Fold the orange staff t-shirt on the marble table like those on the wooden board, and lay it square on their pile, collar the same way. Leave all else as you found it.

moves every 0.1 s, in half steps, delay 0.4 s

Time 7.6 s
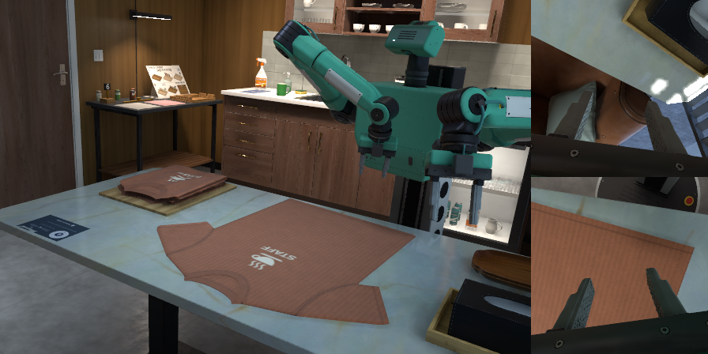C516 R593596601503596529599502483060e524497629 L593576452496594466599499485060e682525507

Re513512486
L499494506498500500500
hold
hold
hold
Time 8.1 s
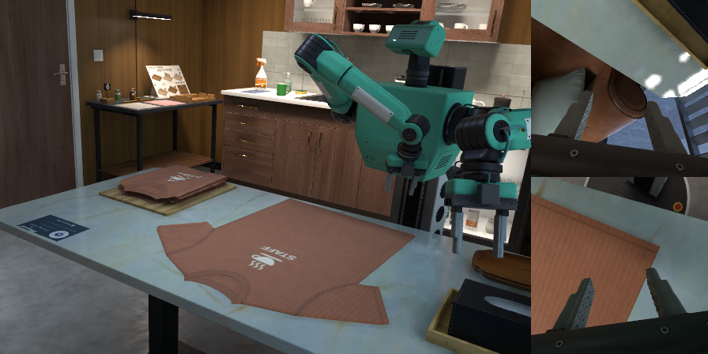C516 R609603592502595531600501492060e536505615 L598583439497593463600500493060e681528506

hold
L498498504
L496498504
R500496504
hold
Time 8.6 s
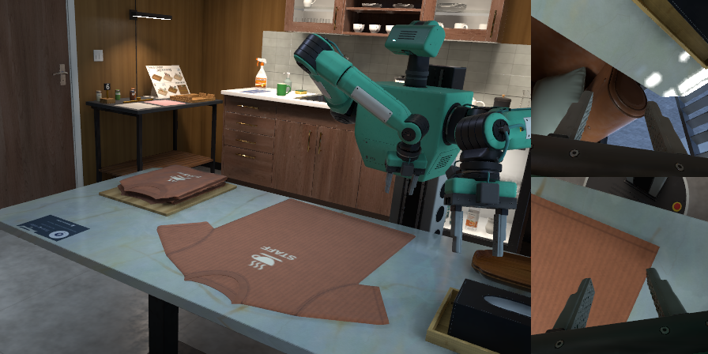C516 R608603592502595531600500492060e536505615 L598582440497593463600500492060e682528506

L500496502
hold
B499501497
B497503487
B494507473
B491511460
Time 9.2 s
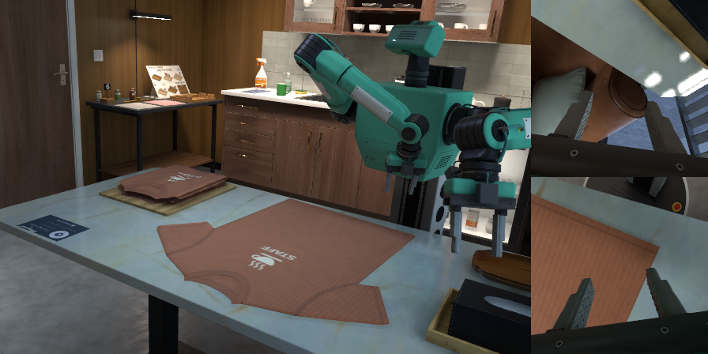C516 R608603592502595531600500492060e536504615 L597582440497593463600500492060e681528506

B488515447
B486517438
B484520430
B483520427
B483521424
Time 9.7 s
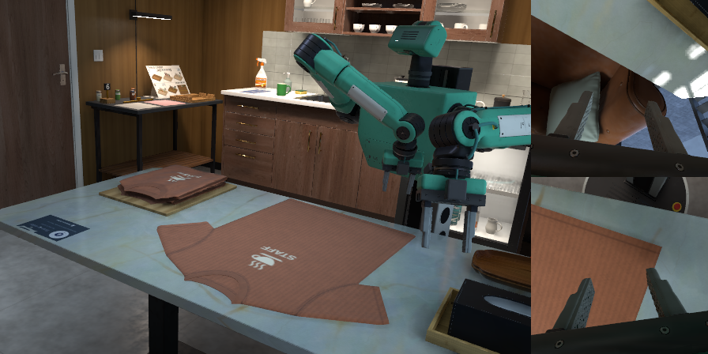C516 R606603595506595530598500480060e538504626 L578582445493593463598500481060e669528501

B484521425
B485520430
R500500502 B486517439
B488514448
B491511460
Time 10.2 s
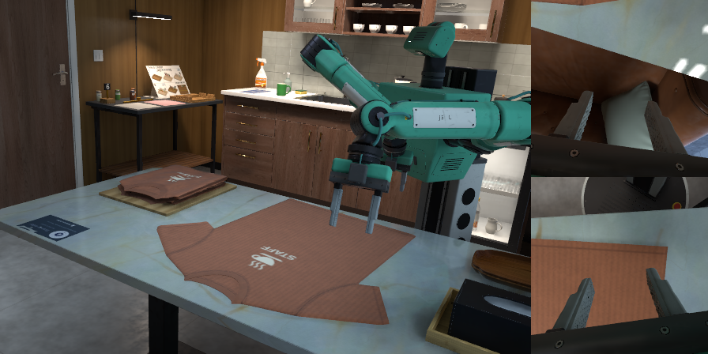C516 R604603603514595528589500455060e546504651 L536582466483593467589500455060e639528495

B494507473
B497503487
hold
hold
R502524504 L500538504 B500500500
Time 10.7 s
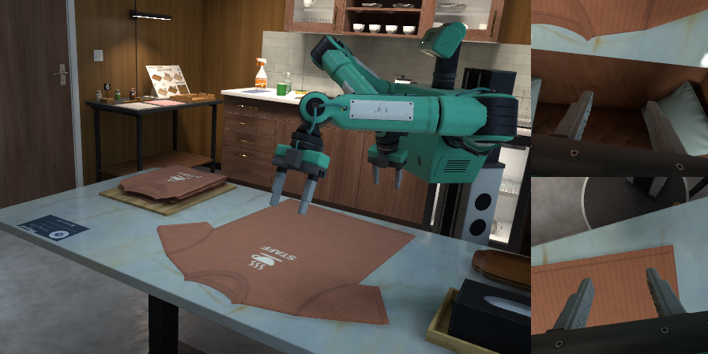C516 R603603608518595525580500440060e555505666 L513582485478593470580500440060e619528496

R502550504 L500578504
R500562504 L500598504
R498560504e495530478 L498594504e484530502
R501556506e497528478 L498588504e482528504
R503552506 L498580504e480530504
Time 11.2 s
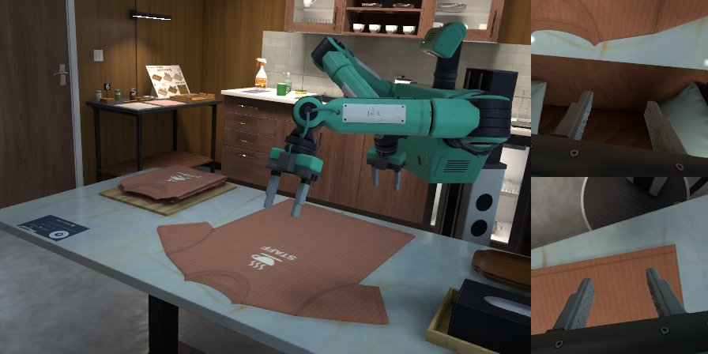C516 R603607609518595525579500439060e555505666 L512588487477593470580500440060e618530496

R503552506e486546487 L501580506e480534504
R500548504e477560497 L501576506500502500500e481532506
R498542504e472568503 L498570504e481530508
R500538504e476562505 L498560504
R502534504e484548502 L500550504
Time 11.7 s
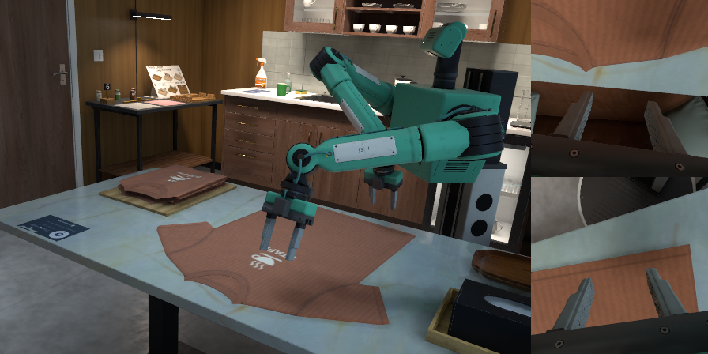C516 R603624609519595525579500439060e553516659 L511615487477593470580500440060e614540496

R502530504e488544501 L502544504
R500522504e487542506 L502536502
R500518504e489538505 L500528502
R500512502 L500518502
R502508502 L502510502
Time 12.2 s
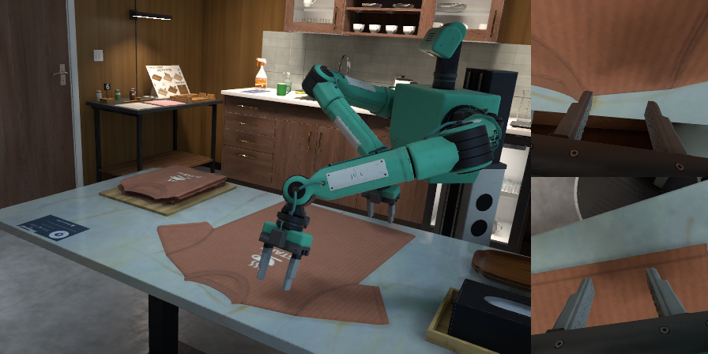C516 R603634610519595525579500439060e548531660 L511632488477593471579500439060e611546497

R502502502 L502500502
hold
hold
hold
hold
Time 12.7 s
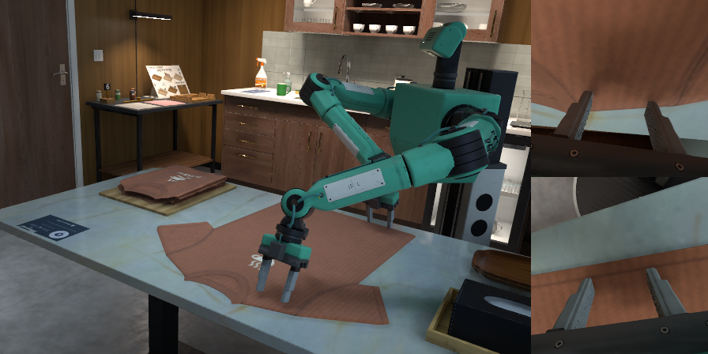C516 R603637610519595525580500439060e546536660 L510637488477593471579500439060e609548498

L502498502498500500500
L502496504
hold
hold
L500496502
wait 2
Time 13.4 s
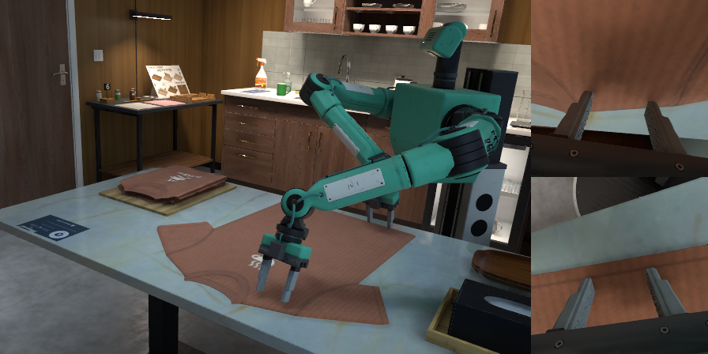C516 R603637610519595525580500439060e546536660 L510637488477593470579500439060e609548498

R502502502 L502500502
R502506502 L502504502
R500508502 L502508502
R500508502 L502506502
hold
L500498504
hold
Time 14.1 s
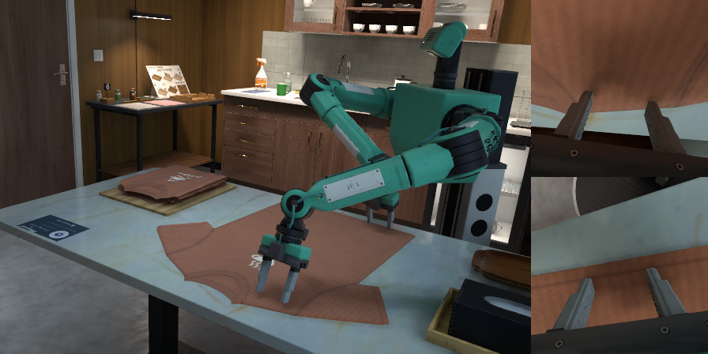C516 R603639610519595525580500439060e546536660 L510638488477593470579500439060e609549498

hold
R502502502e496516502 L502500502
R502504502e493524507 L502502502
L502502502
R500500502
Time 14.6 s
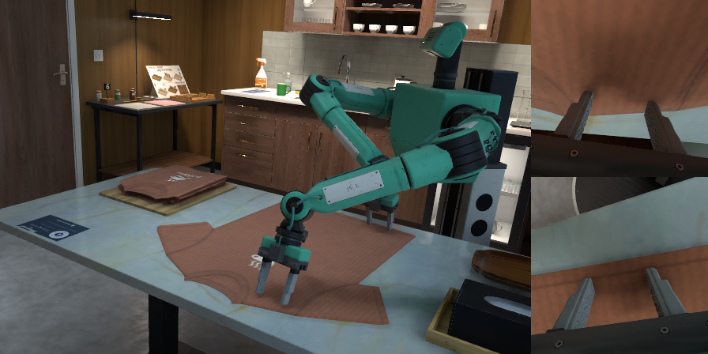C516 R603639610519595525580500439060e546537660 L510639488477593470579500439060e609549498

hold
hold
R500502504 L500500502
R500504504 L500502502
R500504502
hold
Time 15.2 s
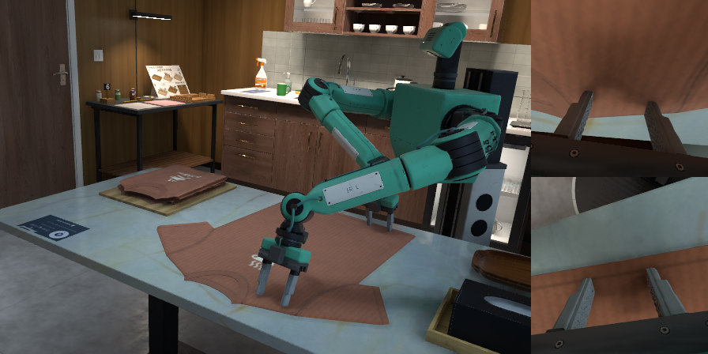C516 R603640610519595525580500439060e546540661 L510640488477593470579500439060e609550498

hold
R500504502500500500490 L502500502500500500490
R500504502500500500490 L502500502500500500490
hold
hold
R502504504500500500493 L502500502500500500493
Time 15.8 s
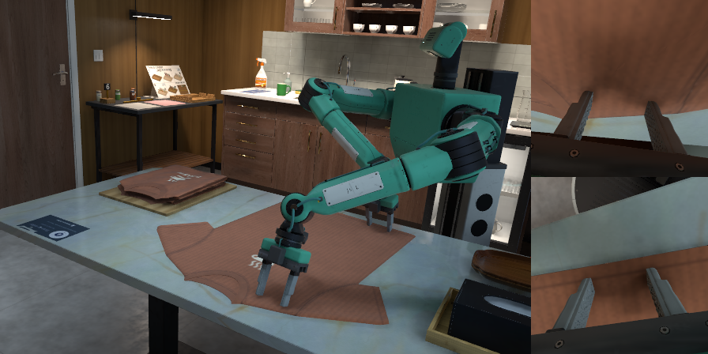C516 R603640610519595525580500439060e546540661 L510640488477593470579500439060e609550498

hold
hold
hold
R500504502500500500490 L502500500500500500491
R500504502500500500490
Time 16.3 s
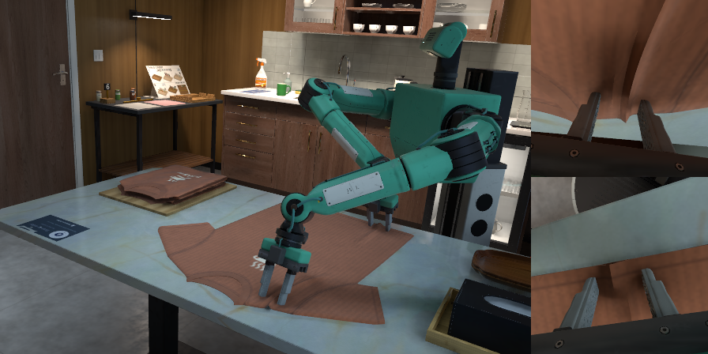C516 R603640610519595525580500439044e545540661 L510640488477593470579500439043e609550498

hold
hold
R502504504500500500494 L502500502500500498493
hold
hold
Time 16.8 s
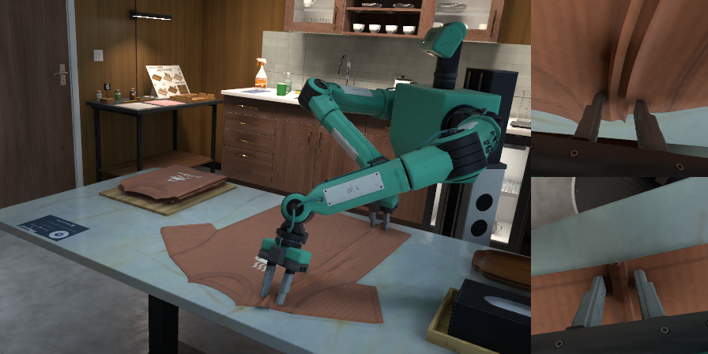C516 R603640610519595525580500439034e545540661 L510640488477593470579501439035e609550498

hold
R500504502500500500490 L502500502500500500490
R500504502500500500490 L502500502500500500490
hold
hold
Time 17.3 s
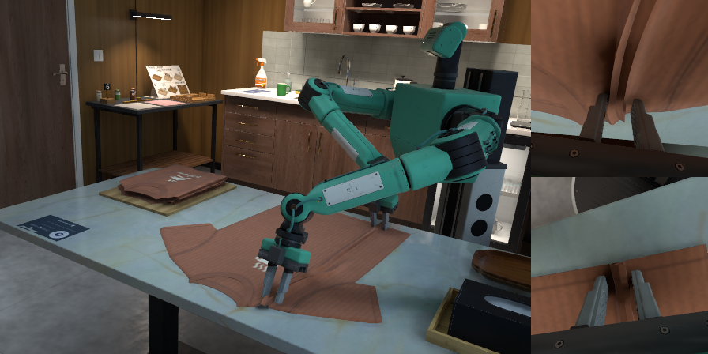C516 R603640610519595525580500439028e545540661 L510640488477593470579500439028e609550498

R502504504500500502493 L500500500500500500494
hold
R502504504500500500500 L502500502
hold
R500504504500500500494 L502500502498500500494
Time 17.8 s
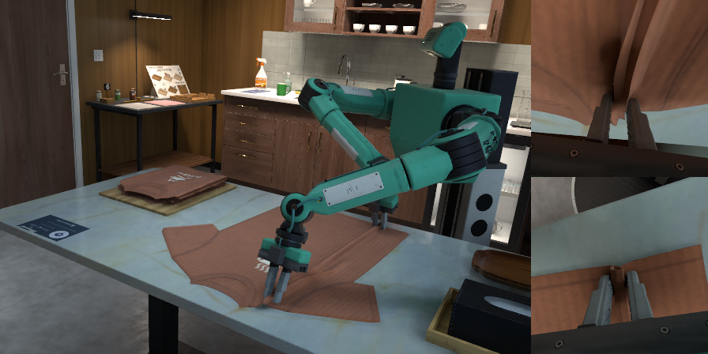C516 R603640610519595525580500439018e545540661 L510640488477593470579500439018e609550498

R500504504500500500494 L502500502498500500494
hold
hold
hold
L502500500500500500490
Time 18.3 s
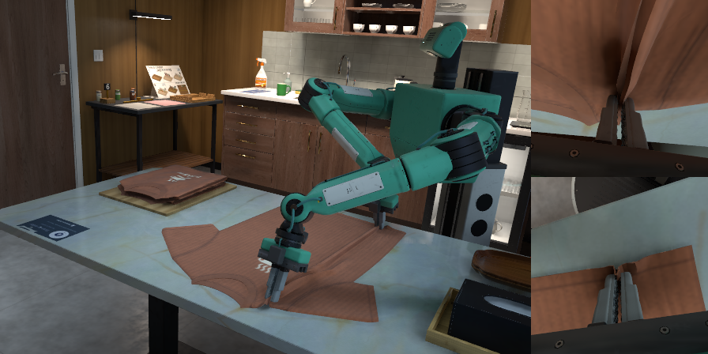C516 R603640610519595524579500439005e545540661 L510640488477593470579500439006e609550498

hold
hold
hold
hold
hold
hold
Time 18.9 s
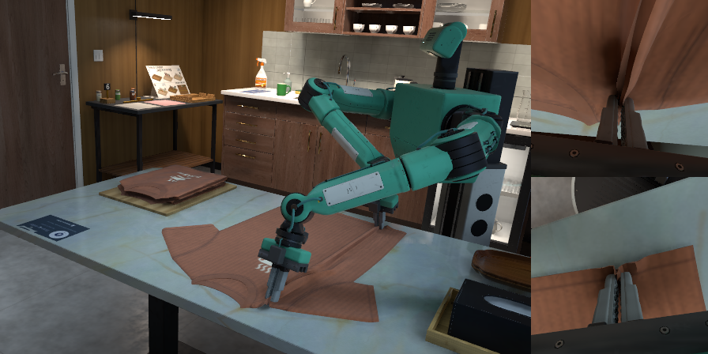C516 R603640610519595524579500439005e545540661 L510640488477593470579500439005e609550498

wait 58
R500502504 L500498502
R499488506 L498486504
R495474509 L495472507
R491464511 L489460509
R488460516 L486458514
R482458518 L480454518e481482512
R476454521 L476452521e478480515
R475450525 L472448521e476480517
R471448526 L471446524
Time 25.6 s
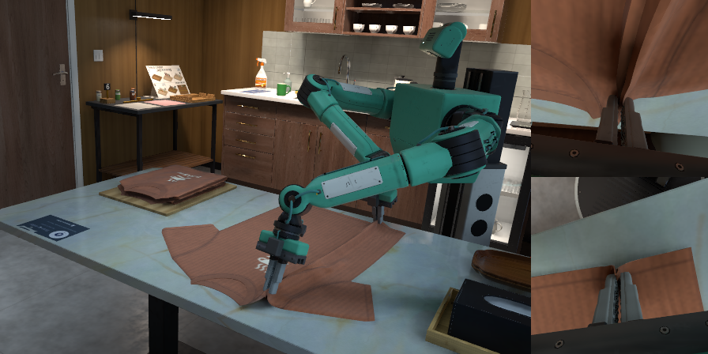C516 R601633612519595524579500439004e544536665 L508633490477593470579500439005e608548499

R469448528e491466547 L469444528
R465444528e494464549 L467442528
R463442530e493464557 L463442530
R464442532 L461440531
R464442534 L464440532
